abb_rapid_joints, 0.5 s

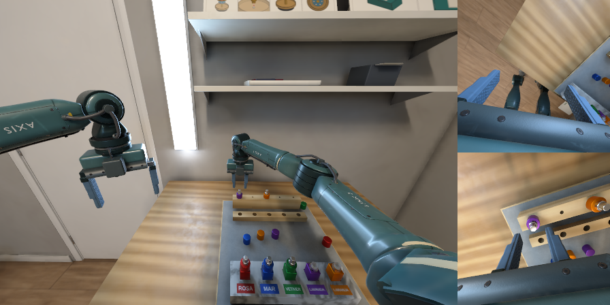R joints 83 31 -77 45 -101 93 -137, 621 -320 137, -1 0 -100, -49 -87 1, 40. L joints 110 19 -92 79 -72 98 -119, 492 62 304, 0 0 -100, 0 -100 0, 110. Torso joints 437. Base. Camera 114 -38 550, 84 -37 -40, -41 -91 0
T_ROB_R: MoveAbsJ [83.4,30.6,-76.9,44.9,-101.0,93.2,-137.3], vmax, fine, tool0;
T_ROB_R: g_MoveTo 40.3;
T_ROB_L: MoveAbsJ [109.9,19.1,-91.7,79.2,-72.4,98.2,-118.9], vmax, fine, tool0;
T_ROB_L: g_MoveTo 110.0;
Set_torso [437.0];
Set_base [0.0,0.0,0.0];

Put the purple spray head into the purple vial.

T_ROB_R: MoveAbsJ [82.4,30.2,-78.2,43.9,-100.6,90.7,-142.3], vmax, fine, tool0;
Set_base [-0.2,0.0,0.0];
